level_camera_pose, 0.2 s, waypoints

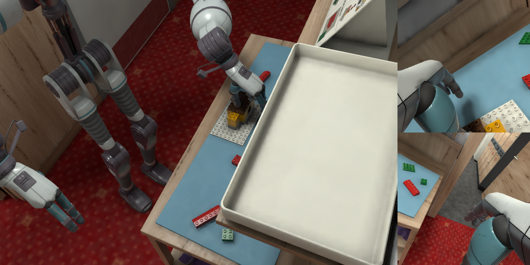R -467 849 414, 1 100 0, 79 0 -61, 119, tips 21 -14 152, 30 130 154, 6 130 155. L 57 990 819, 4 100 -3, -88 5 48, 48, tips 20 -12 153, 22 -106 155, 9 -54 93. Base. Camera 1096, -10 80 59, 99 12 0
R383712353501600500579500439119t500500500i500500500m500500500 L514748455504600497412505548048t500500500i500500500m500500500 B500500500

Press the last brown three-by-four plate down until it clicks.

R384712353501600500579499439119 L515751455508600495412510547052t503504502i500501500
